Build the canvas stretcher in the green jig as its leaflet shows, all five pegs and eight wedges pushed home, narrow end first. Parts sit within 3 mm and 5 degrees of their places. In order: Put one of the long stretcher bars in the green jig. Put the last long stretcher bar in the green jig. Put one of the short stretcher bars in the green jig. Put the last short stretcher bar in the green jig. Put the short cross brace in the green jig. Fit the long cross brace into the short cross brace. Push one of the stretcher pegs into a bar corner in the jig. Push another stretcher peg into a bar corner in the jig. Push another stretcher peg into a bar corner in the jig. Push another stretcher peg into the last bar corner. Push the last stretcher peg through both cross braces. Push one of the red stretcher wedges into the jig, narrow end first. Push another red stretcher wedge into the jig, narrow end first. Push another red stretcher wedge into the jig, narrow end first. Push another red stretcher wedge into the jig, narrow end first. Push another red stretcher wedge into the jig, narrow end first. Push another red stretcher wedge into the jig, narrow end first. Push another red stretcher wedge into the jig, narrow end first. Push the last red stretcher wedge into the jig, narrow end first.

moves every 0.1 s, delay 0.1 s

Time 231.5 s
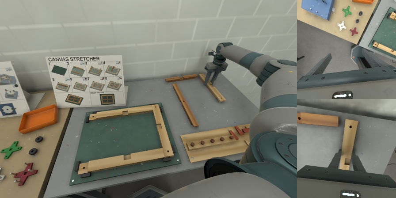C546 R612643426500600500599500517039e620564342 L371570250500600500575500566128e341542182 E475546

R500499499500500500490
R500499499500500500490
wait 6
R500483499
R499468498
R494458493
R486461485
R472473473
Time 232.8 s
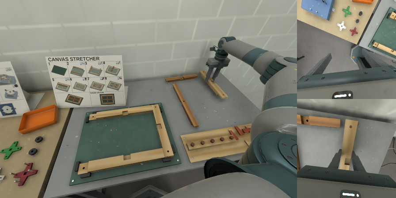C546 R610634425500600500599500517039e622562341 L371569250500600500575500566128e340542181 E475546

R459485462
R451494455e520493481
R448497452e515495485
R447499451
R447499451
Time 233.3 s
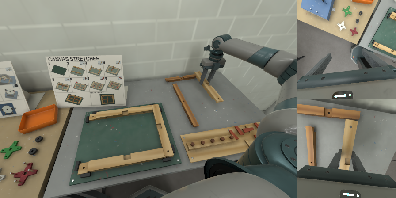C546 R592628409501600501599499517039e630558333 L371569250500600500575500566128e340542182 E475546

R448500451
R447499451
R446499452
R445499453
R444500454e487502514
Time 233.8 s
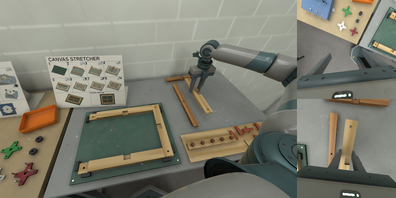C546 R570628389500600501599499517039e633558331 L371569250500600500575500566128e340542182 E475546

R443500456
R442500458
R441499459
R440500461
R439499463e459507533
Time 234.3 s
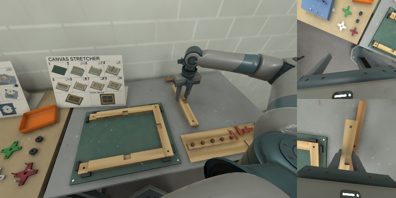C546 R545628371500600500599500517039e625560338 L371569250500600500575500566128e341542182 E475546

R438499465e453505535
R438499467
R437499468500500500500
R436499470
R435499472501499501500
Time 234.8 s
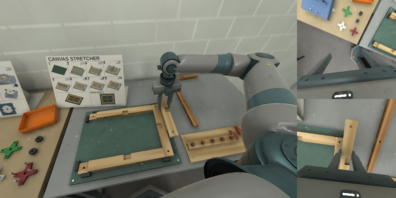C546 R518628357500600500599499517039e605563353 L371569250500600500575500566128e341542182 E475546

R435499474
R435499475
R434499477e425504518
R434499478e426501514
R434499478
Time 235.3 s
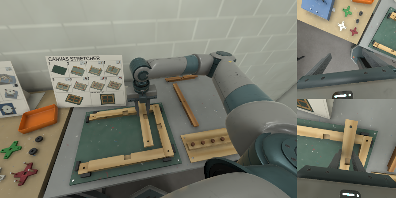C546 R489628346500600501598500517039e575567364 L371569250500600500575500566128e341542182 E475546

R435499477
R435498478501500501500
R434498478
R434499478
R434499478
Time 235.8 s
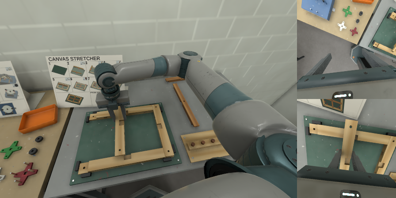C546 R461628337500600502599499517039e543567366 L372569250500600500575500566128e341542182 E475546

R435499478
R435499478
R438500479e438497478
R451507484
R467514489501500502500
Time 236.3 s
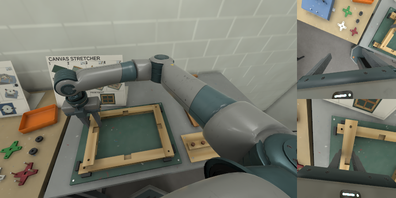C546 R432629328501600502598499517039e513567359 L372569250500600500575500566128e341541182 E475546

R484514495
R495507498
hold
hold
hold
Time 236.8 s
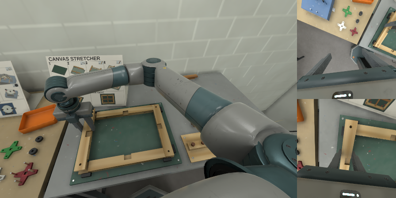C546 R426633326499600502599501517039e506569355 L372569250500600500575500566128e341541182 E475546

hold
hold
R502499500
R503499500
hold
R502499500
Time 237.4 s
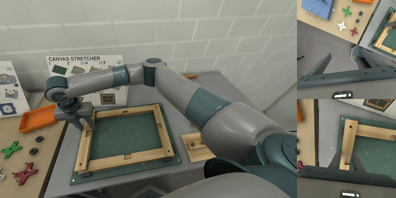C546 R426633326499600502598501517039e506569355 L372569250500600500575500566128e341541182 E475546

hold
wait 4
R501503499
R501506499
R501508499
R502508500
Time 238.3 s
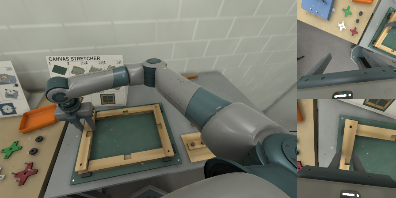C546 R426634326499600502599501517039e506570355 L372569250500600500575500566128e341541182 E475546

R502506500
R502504500
R501502498
R501500497
R502499496
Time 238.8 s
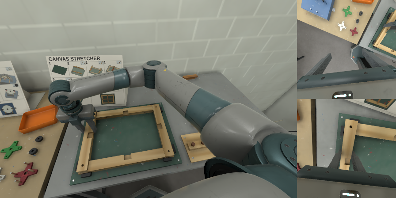C546 R426637326499600502599501517039e506572355 L372569250500600500575500566128e341541182 E475546

R502499497
R502501497499500499500
R501502499498500499500
R501504500
R501505501498500500500
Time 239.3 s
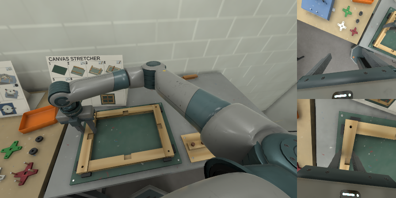C546 R427638325500600502598500517039e506572355 L372569250500600500575500566128e341541182 E475546

R502506501
R502506500
hold
hold
hold
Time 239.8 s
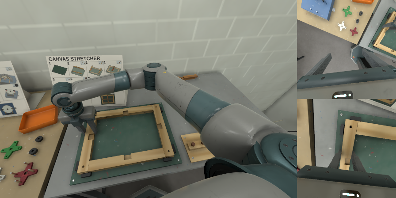C546 R427640325500600500598500517039e507574355 L372569250500600500575500566128e341541182 E475546

R501502499500500500514
hold
hold
hold
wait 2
R501483500
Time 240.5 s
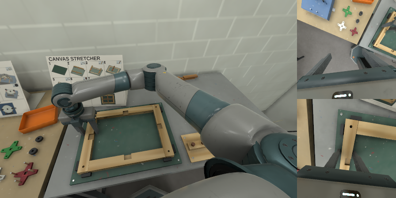C546 R427641325500600500598500517053e507575355 L372569250500600500575500566128e341541182 E475546

R503469501
R511464505500498500500
R524471510500495500500
R540482518500491500500e536488517
R553492526500489500500e550492520
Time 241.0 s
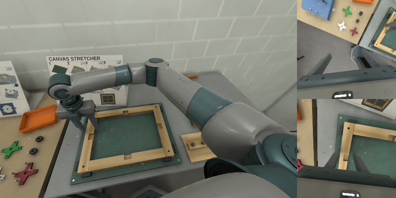C546 R430631327500600500598500520053e509569357 L372570250500600500575500566128e342541182 E475546

R561498530500487500500
R564499530500487499500
R564499530500486499500
R564499530500486499500
R564499530500486499500
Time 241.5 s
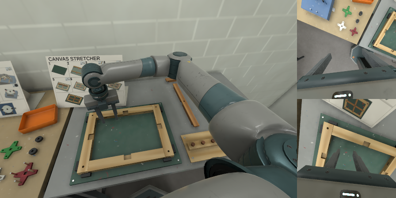C546 R454629339499600500593500537053e535567365 L372569250500600500575500566128e341541182 E475546

R564499531500486499500
R563499532500486499500
R562499533500486500500e565494495
R561500535501485500500e564492492
R560500537501484500500
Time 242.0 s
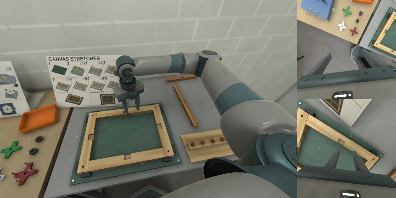C546 R481629353500600500583500556053e565566366 L372569250500600500575500566128e341542182 E475546

R558499540502483499500
R556499542502483499500
R554499545502482500500
R553499547503481500497
R552499549504480500500
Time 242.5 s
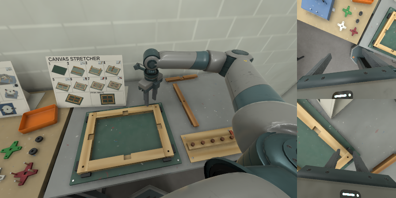C546 R505629370499600502566499575053e590563360 L371569250500600500575500566128e341542182 E475546

R550499550504480499500e533494485
R548500552504480499500e527492487
R545499554505479499500
R543499556506478499500
R541499557506478498497
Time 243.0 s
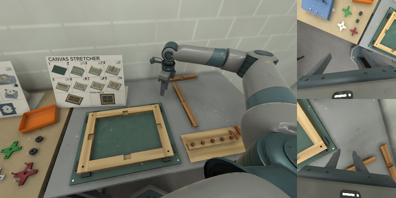C546 R526629393498600506540495591050e605561354 L371569250500600500575500566128e341542182 E475546

R540499558506478498500
R539499559506478498500
R540499559507477498500
R539499559507477497500
R539500558507478497500e492498505
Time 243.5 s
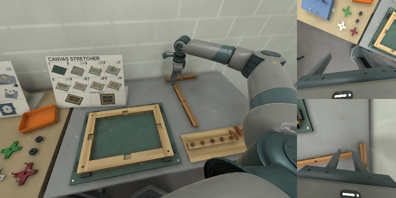C546 R543629418497599513508487599047e608560352 L371569250500600500575500566128e341542182 E475546

R535502555507479497500
R527510542505484498500
R517518527504490498500
R508517513
R503509505502498499500
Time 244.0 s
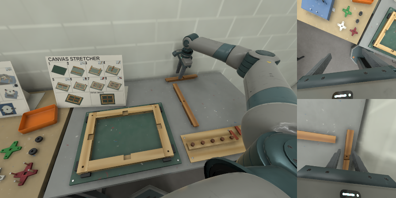C546 R557632439496598519480481596047e604561354 L371569250500600500575500566128e341542181 E475546

hold
hold
hold
hold
hold
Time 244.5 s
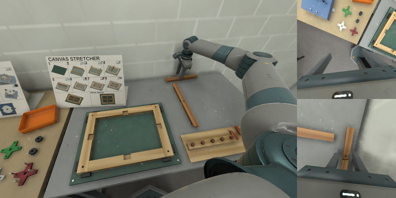C546 R558635440496598520478480595047e604562354 L371569250500600500575500566128e341542181 E475546

R499499498
R498499498
hold
hold
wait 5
R500507501
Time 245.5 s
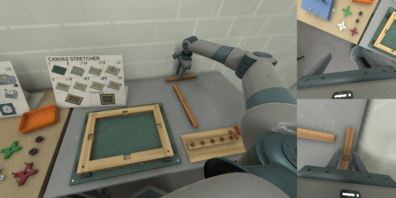C546 R557635440496598520478480595047e604562354 L371569250500600500575500566128e341542181 E475546

R500515502
R501520502499500500500
R501519499496500499500
R502513491492500498500
R503508484488500498500
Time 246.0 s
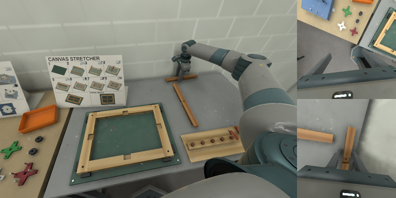C546 R557641441497598517478482596047e601565355 L371569250500600500575500566128e341542181 E475546

R503503481486500498500
R503501482487500498500
R502500488491500498500
hold
hold
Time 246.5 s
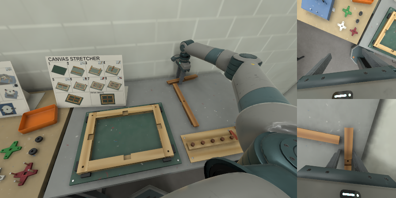C546 R558643435500600500478499598047e596566357 L371569250500600500575500566128e341542181 E475546

R501499499500500500460
R500499499500500500460
R500499499500500500461
hold
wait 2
R501483499
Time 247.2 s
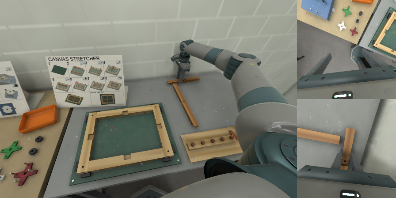C546 R558643434500600500478500598029e595566358 L371569250500600500575500566128e341542181 E475546

R500468498e502485500
R499458491500503500500e509481497
R496461480500506500500e516481494
R492473462500511500500
R488486445500516500500
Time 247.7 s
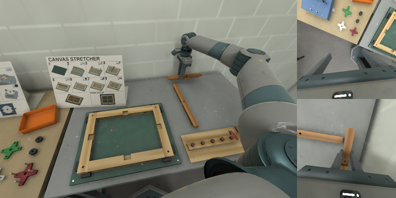C546 R557631431500600500482500598029e598561357 L371570250500600500575500566128e341542181 E475546

R486494434499519500500
R485498430499520501500
R484499429498521501500
R482500429498521500500
R478500431499522500500e515499489
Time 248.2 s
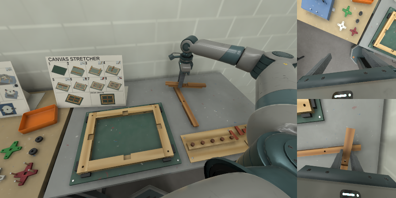C546 R551628403500600501511499599029e614559348 L371569250500600500575500566128e341542182 E475546

R473499433499523500500e508498494
R467499436499523500500
R462499439499524499500
R456500444499524499500
R451500449500524498500
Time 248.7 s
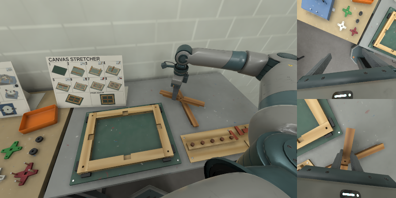C546 R538629376502600501544498590029e617559345 L371570250500600500575500566128e341542182 E475546

R446500453500524498500e455504529
R443499457500524498500
R440499461501524498500
R439499464501524498500
R439499466501523498500
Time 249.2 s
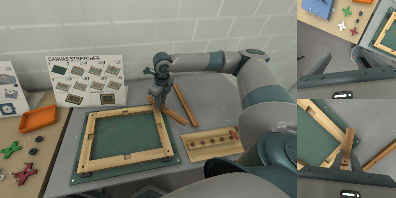C546 R514628357505600501573495568029e598561357 L371569250500600500575500566128e341542182 E475546

R439499466502523498500
R439499466502523498500e420505517
R439499466502523498500e418502512
R439499467503523498500
R442501468503522499500
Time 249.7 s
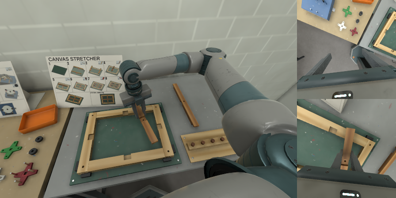C546 R487628343510599502592490539029e565564366 L371570250500600500575500566128e341542182 E475546

R454508474502518499500
R470516482501512500500
R486515491
hold
hold
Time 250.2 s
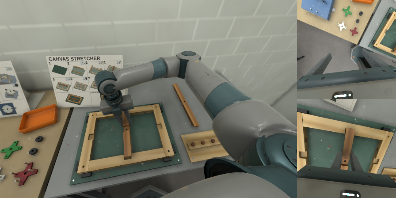C546 R472633334512599502597488519029e542567366 L372569250500600500575500566128e341542182 E475546

R501499499
hold
hold
hold
hold
R503499500
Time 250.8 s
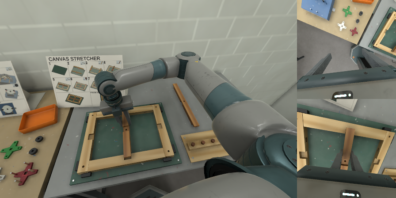C546 R471633334512599502597488519029e542568366 L372569250500600500575500566128e341542182 E475546

hold
hold
R501499500500501500500
hold
hold
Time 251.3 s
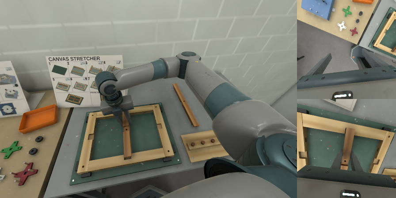C546 R471633334512599502597488519029e542568366 L372569250500600500575500566128e341542182 E475546

hold
R502499499
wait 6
R501502499
R502505499
R502508499500501500500
R502508499
